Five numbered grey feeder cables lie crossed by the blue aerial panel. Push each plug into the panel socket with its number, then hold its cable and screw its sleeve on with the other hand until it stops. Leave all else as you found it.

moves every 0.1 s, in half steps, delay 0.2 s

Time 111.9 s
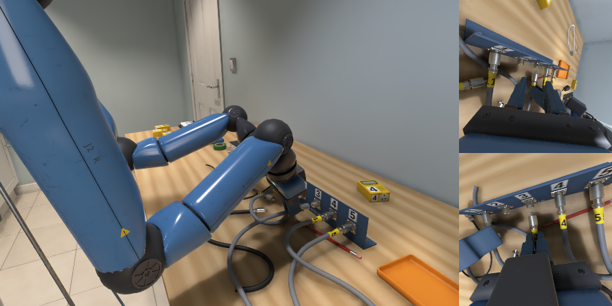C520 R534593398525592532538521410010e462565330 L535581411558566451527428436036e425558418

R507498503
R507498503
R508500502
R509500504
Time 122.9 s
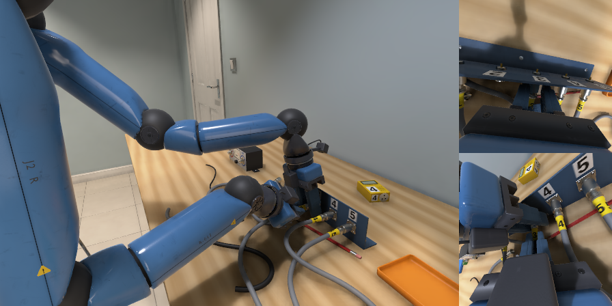C520 R538594399559554560534551421011e442566312 L547596401523597492538483409025e454539407

hold
hold
hold
L496502509
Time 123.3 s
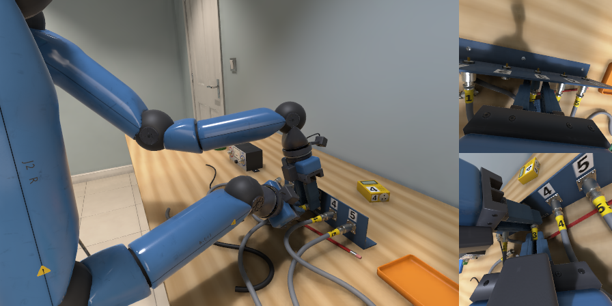C520 R538594400559554560534551421011e442566313 L547593402523597492538483409024e453539408

L494506513501500502500
L497522507
L500538500
L504530491
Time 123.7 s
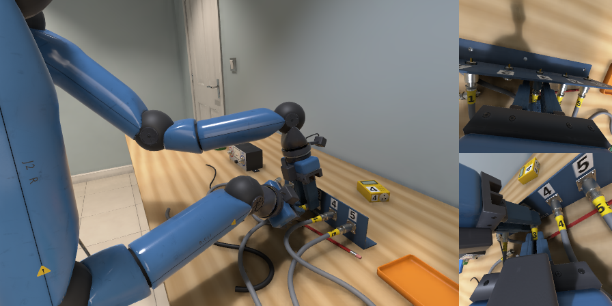C520 R538593399559554560534552421011e442566313 L546594403523597492538483409025e453540408

L507508484
L504482488
L498464501
L494472513
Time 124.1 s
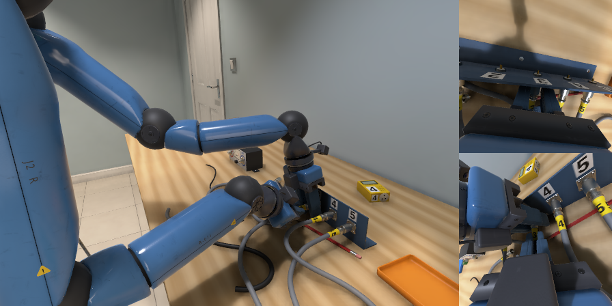C520 R538593399559554560534551421011e442566312 L547598401522597492538484409025e454538407

L492492521
L492522514
L498536501
L504530491
